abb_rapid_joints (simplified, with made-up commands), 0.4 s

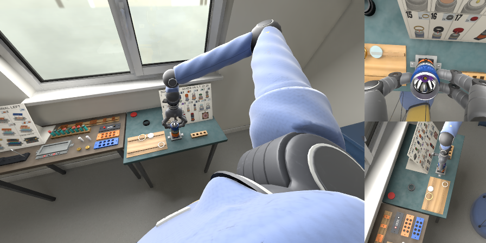R joints 108 54 -125 121 -67 -2 -95, 622 -333 113, 0 0 -100, -35 -94 -1, 49, tips 0 -38 164, 15 33 160, -15 34 161. Torso joints 666. Head -35 46. Camera 122 -53 763, 57 -39 -72, -57 -82 0
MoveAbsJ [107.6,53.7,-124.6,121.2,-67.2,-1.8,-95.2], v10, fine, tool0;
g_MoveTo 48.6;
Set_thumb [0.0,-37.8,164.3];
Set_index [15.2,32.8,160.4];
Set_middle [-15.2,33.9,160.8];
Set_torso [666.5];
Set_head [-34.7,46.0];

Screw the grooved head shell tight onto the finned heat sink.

MoveAbsJ [106.3,54.2,-122.4,121.2,-68.9,-1.7,-53.6], v30, fine, tool0;
g_MoveTo 34.0;
Set_thumb [0.0,-29.0,161.1];
Set_index [15.2,28.0,157.8];
Set_middle [-15.2,27.6,158.1];
Set_torso [665.0];
Set_head [-34.6,46.0];
